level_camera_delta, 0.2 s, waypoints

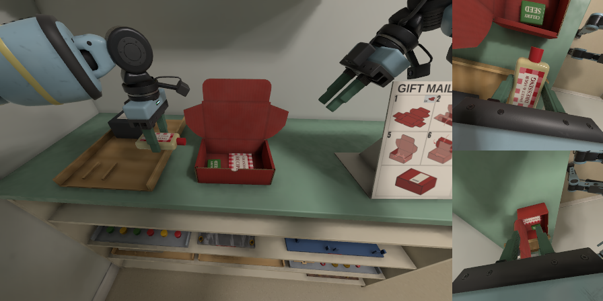R 251 156 365, -50 87 1, -4 -1 -100, 34. L -179 253 338, 0 100 -1, -4 -1 -100, 56. Base. Camera 379, 0 65 76, 100 0 0

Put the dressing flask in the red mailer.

R500500500 L553501495500500500494 B500500500
